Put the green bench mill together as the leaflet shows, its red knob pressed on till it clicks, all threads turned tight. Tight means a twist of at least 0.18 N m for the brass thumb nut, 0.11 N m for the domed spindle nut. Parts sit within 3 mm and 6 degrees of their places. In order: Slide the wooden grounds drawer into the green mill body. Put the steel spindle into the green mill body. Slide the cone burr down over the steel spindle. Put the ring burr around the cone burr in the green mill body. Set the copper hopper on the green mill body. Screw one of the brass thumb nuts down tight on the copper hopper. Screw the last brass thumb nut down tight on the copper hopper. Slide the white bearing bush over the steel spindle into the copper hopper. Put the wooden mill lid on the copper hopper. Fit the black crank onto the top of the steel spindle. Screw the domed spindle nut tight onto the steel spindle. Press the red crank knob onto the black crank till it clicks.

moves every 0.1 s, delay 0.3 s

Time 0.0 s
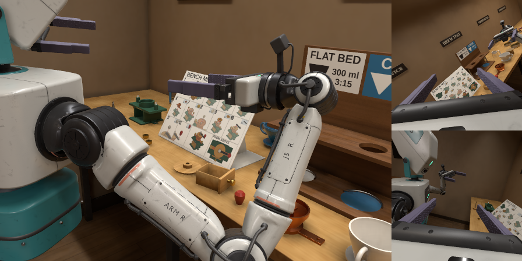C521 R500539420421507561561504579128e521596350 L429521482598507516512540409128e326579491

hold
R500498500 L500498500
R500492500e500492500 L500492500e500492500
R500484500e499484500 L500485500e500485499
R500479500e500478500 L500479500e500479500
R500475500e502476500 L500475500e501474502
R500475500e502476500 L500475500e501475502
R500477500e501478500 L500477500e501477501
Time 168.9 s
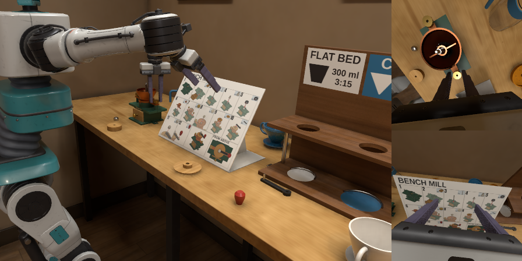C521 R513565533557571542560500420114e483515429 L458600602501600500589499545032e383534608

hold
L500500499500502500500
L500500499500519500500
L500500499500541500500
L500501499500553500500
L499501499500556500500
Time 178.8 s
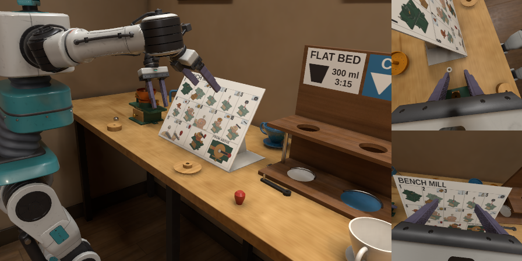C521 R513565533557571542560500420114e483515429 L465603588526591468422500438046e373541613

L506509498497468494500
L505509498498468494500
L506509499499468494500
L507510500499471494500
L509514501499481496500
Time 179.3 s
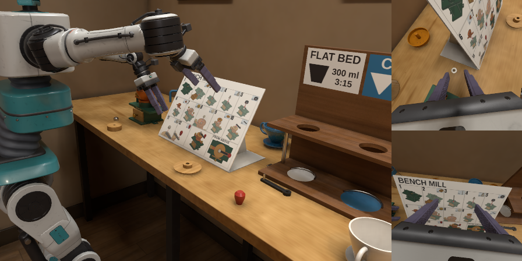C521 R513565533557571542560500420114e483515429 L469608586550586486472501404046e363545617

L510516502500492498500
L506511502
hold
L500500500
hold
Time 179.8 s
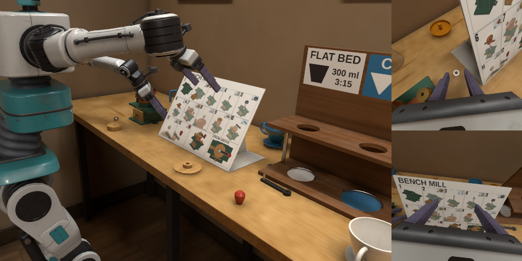C521 R513565533557571542560500420114e483515429 L473615586558581508513500401046e366552614

L501502501
L506507503
L510513503
L510516502
L509515502
L505508501
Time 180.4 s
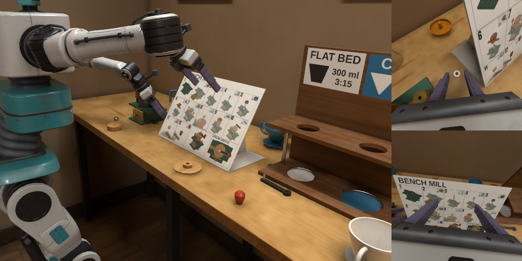C521 R513565533557571542560500420114e483515429 L474617587558581508513500401046e367553613

hold
L500500500500499500500
hold
hold
L500500500500500500460
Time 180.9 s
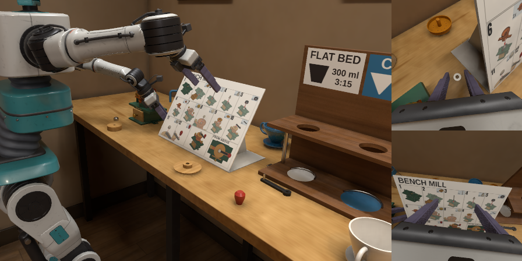C521 R513565533557571542560500420114e483515429 L478623587558581508513500401046e370556610

L500500500500500500460
L500500500500500500460
hold
hold
L500500500500500500475
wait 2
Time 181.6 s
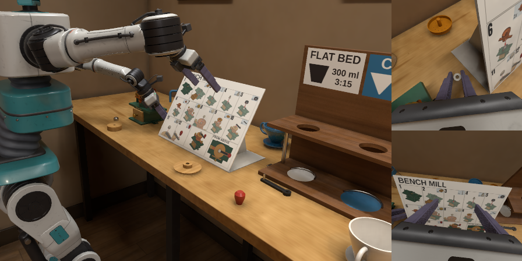C521 R513565533557571542560500420114e483515429 L478623587558581508514500401023e370556610

L500486500
L499471501e499484507
L494460506500498500500e496477511
L489454511500496500500
L485451515500494501500
L483450517500493501500
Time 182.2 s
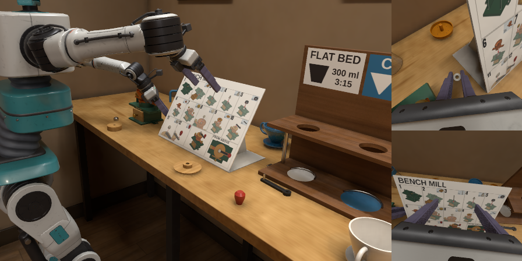C521 R513565533557571542560500420114e483515429 L478614588558581509515500401023e370553611

L482450517500493500500
L482451518500493500500
L481453520500492501500
L478456522500492501500
L471468528500492500500e474483509
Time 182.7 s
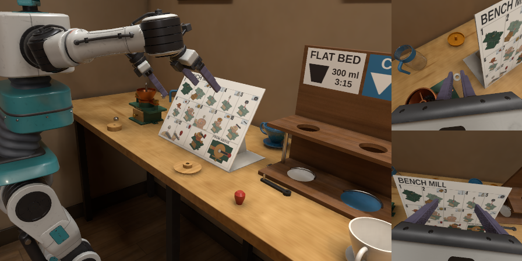C521 R513565533557571542560500420114e483515429 L469587596557581516526500404023e363540618

L465482534500492500500e464489510
L465494534500493500500
L469504529500494500500
L481513518500496501500
L493517507
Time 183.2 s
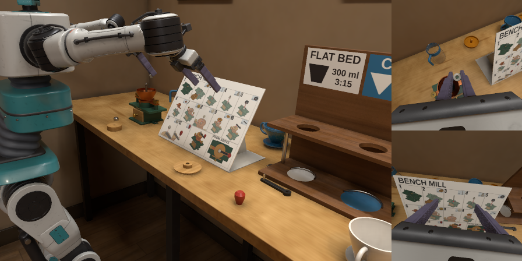C521 R513565533557571542560500420114e483515429 L453569612554581524541500409023e350530623

L499512501
L501504500
hold
hold
hold
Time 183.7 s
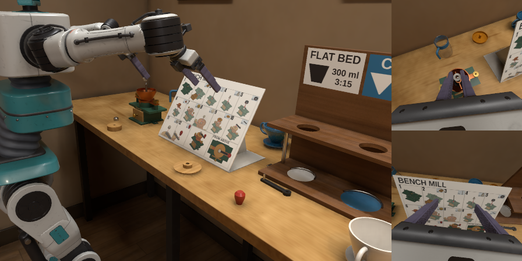C521 R513565533557571542560500420114e483515429 L446575618552581526545500411023e340533624

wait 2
L501502500
L502504500500501499500
L501506500
L500507500
L500507500
L500507500
hold
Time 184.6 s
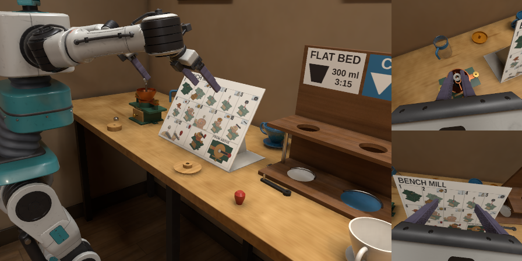C521 R513565533557571542560500420114e483515429 L447577618553581526544500410023e340534624

hold
hold
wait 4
L500502500
L500504500
L500505500
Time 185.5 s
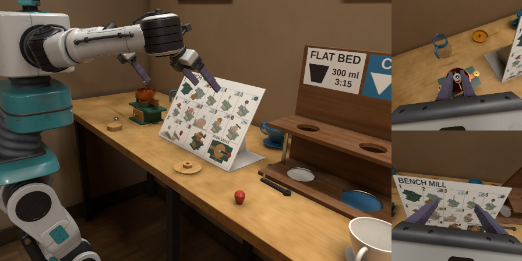C521 R513565533557571542560500420114e483515429 L447579618553581526544500410023e340535624

L500504500
L500503500
L500503500
hold
hold
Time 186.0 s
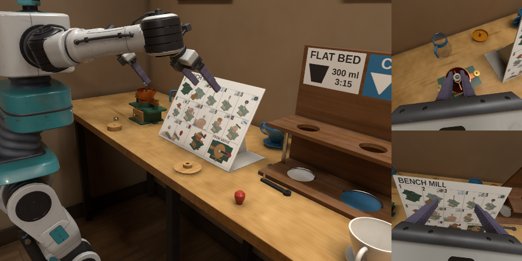C521 R513565533557571542560500420114e483515429 L447581618553581526544500410023e340536624

hold
L500501500
L500503500
L500505500
L500506500
L499506500
L499506500
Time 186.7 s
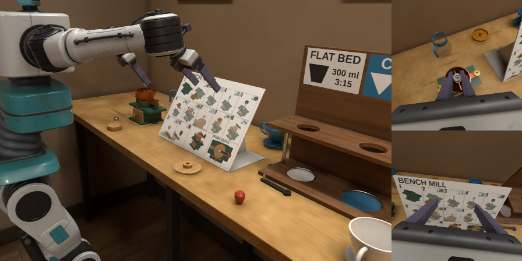C521 R513565533557571542560500420114e483515429 L447582618553581526544500410023e340536624

L500505500
L500505501
L500506501
L500506501
L500506500
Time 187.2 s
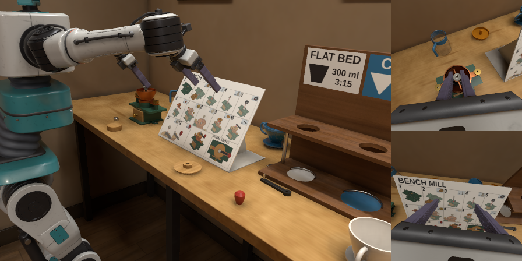C521 R513565533557571542560500420114e483515429 L447585618553581526544500410023e339538624

L500506500
L500506500
L500505500
L500505500
L500506500
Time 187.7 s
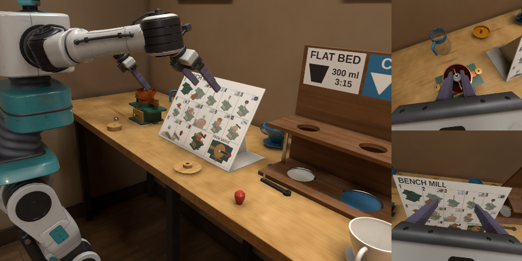C521 R513565533557571542560500420114e483515429 L447589618553581526544500410023e339539624

L500505500
hold
L499503500499500501500
hold
hold
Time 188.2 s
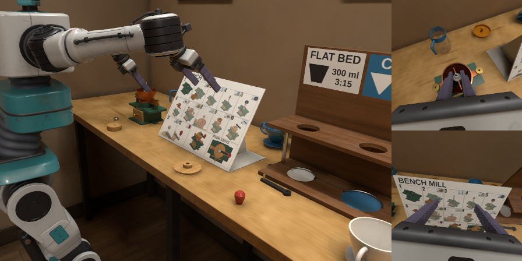C521 R513565533557571542560500420114e483515429 L447591618554580526544500410023e339540624

L499502500
L499501500500500501515
L499500500
hold
hold
hold
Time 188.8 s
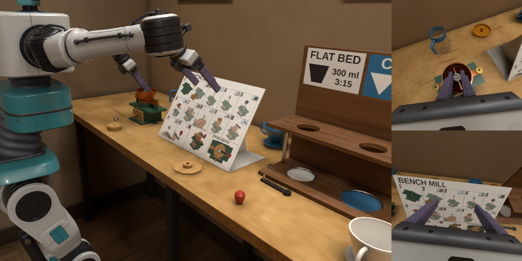C521 R513566533557571542560500420114e483515429 L447591618553581526544500410025e339540624

hold
R496509491499506501460 L496489498e495492502
R492520481499513502460 L490478496
R488529472498519503460 L486467499501497498500
R486535466498524504460 L484461504501493497500
R484538464498526505467e506507514 L483458513502490496500
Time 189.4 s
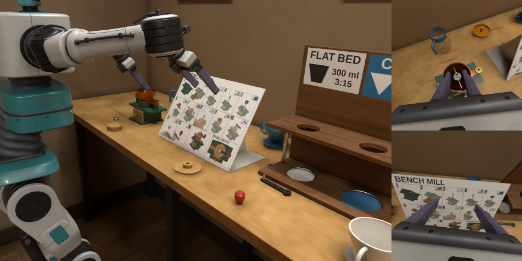C521 R512568530559572538555500416114e484516430 L445588618553581526544500410038e339538624

R483539463498526506500e505508515 L484459520504487495500
R483539462499526506500e504511512 L482471523504486495500
R482539462499527505500 L480487525504488495500
R481538463500527505500 L483497522503491496500
R481538465501525506500 L487503516502493498500
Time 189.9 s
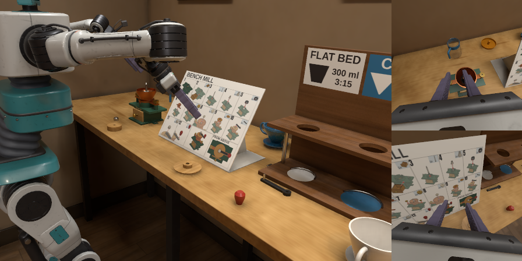C521 R504588511562578508512500401056e486520436 L436567624554575538559500419038e332531625

R486534469501522505500 L494502508
R491529476500517503500 L498501503501499500500
R498524485500509502500
R504518493500503501500
R504510497
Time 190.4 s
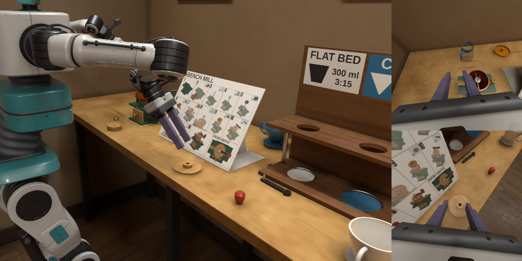C521 R495608492552583482467500406056e487530438 L429565633552571548569500427038e325531624

hold
hold
hold
R505509500e501499500
R510517498
R511519498
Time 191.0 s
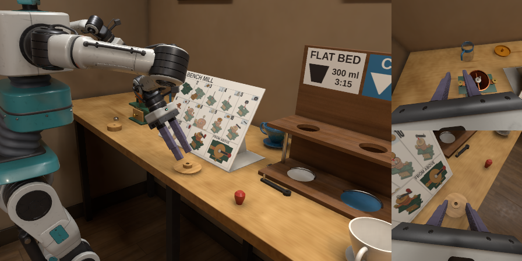C521 R495615489550584479462500408056e487533437 L429566633551571549569500427038e324531624

R508517497
R504510498
hold
hold
R500500500500500500460
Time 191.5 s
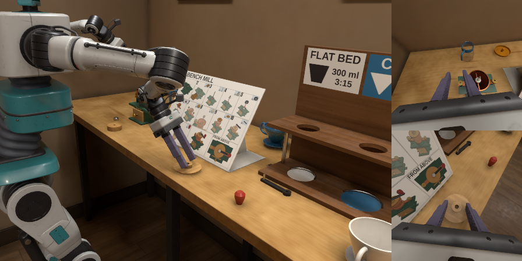C521 R499622488550584479462500408056e486535437 L429565633551571549569500427038e325531624

R500500500500500500460
R500500500500500500460
hold
R500500500500500500460
R500500500500500500490
R500500500500500500490
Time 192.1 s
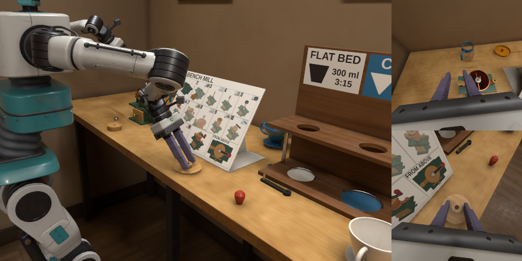C521 R500623488551584479462500408033e486535437 L429566633551571548569500427038e325531624

R500500500500500500490
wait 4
R499485501
R498470505500498500500
R493466520500491500500
R488468536500483500500e504486518
R484471547500478500500e506485527
R481474552500475500500e504486529
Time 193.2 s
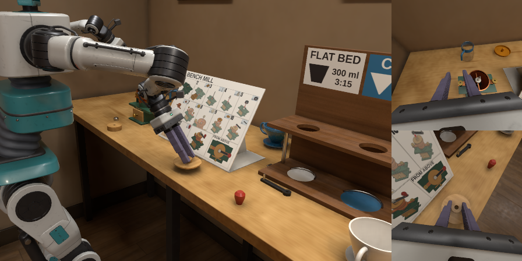C521 R499617489551584480463500407031e486533436 L429565633551571549569500427038e325531624

R479475554500474500500e503488529
R479475555500474500500e501485530
R479476555500474500500
R479476555501474500500
R479477555501474501500
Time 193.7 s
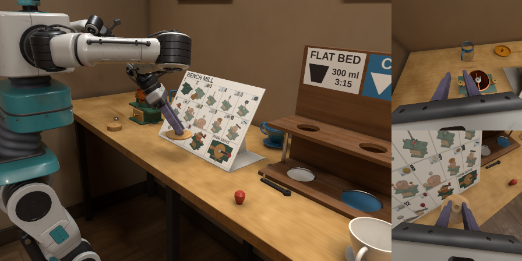C521 R490601514555584502504500400031e488526449 L429566633551571549569500427038e325531624

R478478555500474501500e496486524
R477479555501474500500e495487524
R476481555501474500500e494492525
R476483556501474500500e493492525
R476484556501474500500
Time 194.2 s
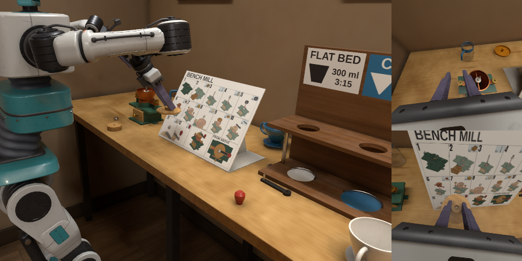C521 R478588545547584527551499414031e487518465 L429565633551571549569500427038e325531624

R475485556501474500500
R475487556501474500500
R475489556501474500500
R474490556500474500500
R474490555500474500500
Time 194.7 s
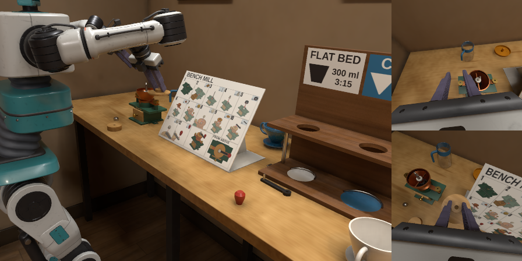C521 R465578576528584546586499449031e483514480 L429566633551571549569500427038e325531624

R475490554501474500500
R476492551501476501500
R479496545501479500500
R488507528501487500500
R496516511501495500500
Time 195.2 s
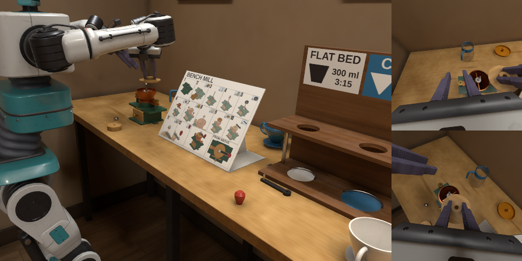C521 R450572607502584554600499497031e473517499 L429565633551571549569500427038e325531624

R500513502
R501505499
hold
hold
hold
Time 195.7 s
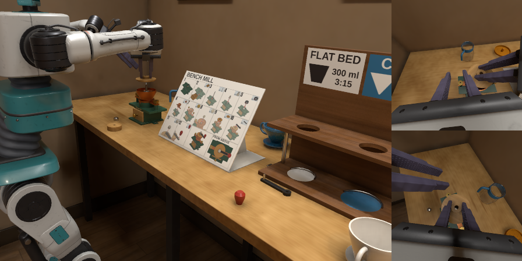C521 R444575620490584554598500518031e465523510 L429565633551571549569500427038e325531624

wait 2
R500502500
R501503499
R501504498
R500505499
R500506500
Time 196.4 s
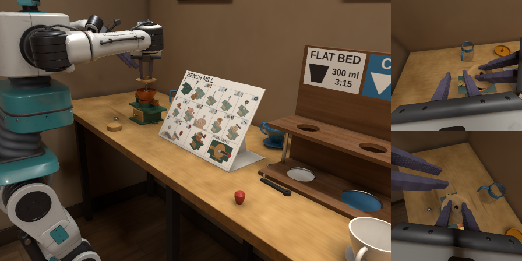C521 R444576620490584554598500518031e465523510 L429566633551571548569500427038e325531624

R500506500
R500505499
R500505499
R500506500
R500506501
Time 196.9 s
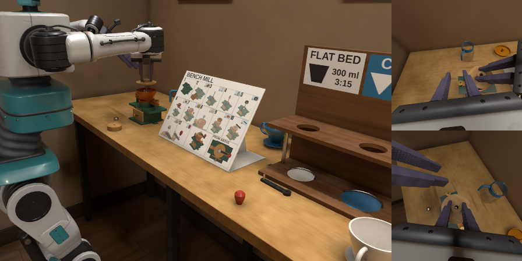C521 R445579619491584554598500518031e466525509 L429566633551571548569500427038e325531624

R500505500
R500505500
R500505500
R500506500
R500506500
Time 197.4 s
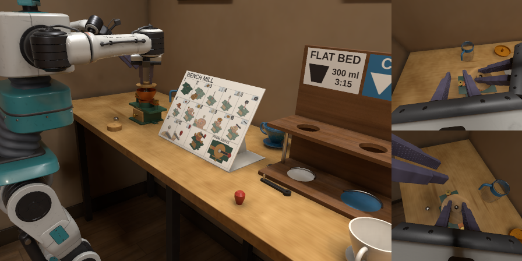C521 R445582619490584554598500518031e466526509 L429566633551571548569500427038e325531624

R500506500
R500505500
R500505500
R500506500
R500506500
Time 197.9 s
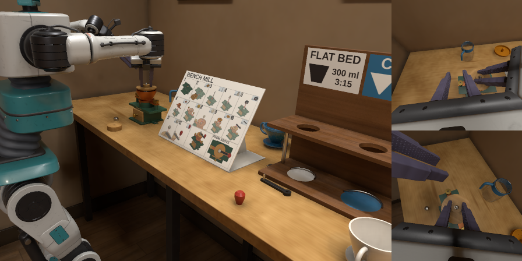C521 R444585619490584554598500518031e466528509 L429566633551571548569500427038e325531624

R500506499
R501504499
hold
hold
R501502499
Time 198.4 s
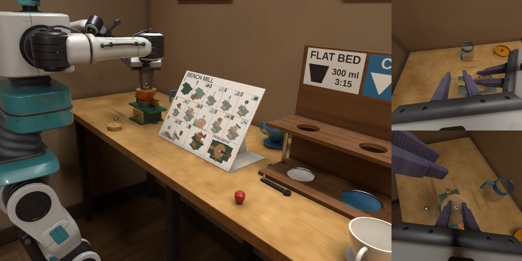C521 R444587619490583554598500518031e466529509 L429565633551571549569500427038e325531624

R501501499499500500515
hold
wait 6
R500487493
R502474484500501500478
R510472470501506500500
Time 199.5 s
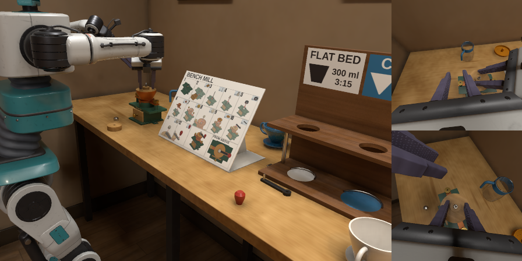C521 R445587619491584554598500518046e466529509 L429565633551571549569500427038e325531624

R517481457501511500500e529479460
R522488449502514500500
R524493445501516501500
R524496443501517501500
R524496443501517500500
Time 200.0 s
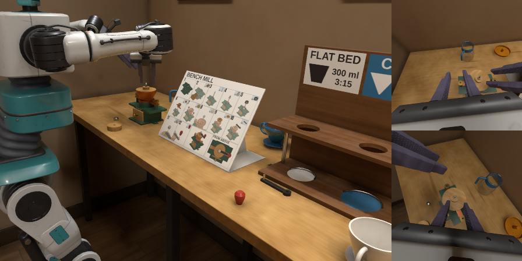C521 R449577607496583556600499509031e475521498 L429566633552571548569500427038e325531624

R525496443501517500500
R525496443501518500500
R526497443501518500500e505496452
R527497443501518499500e502497451
R529500444501518499500e499502451
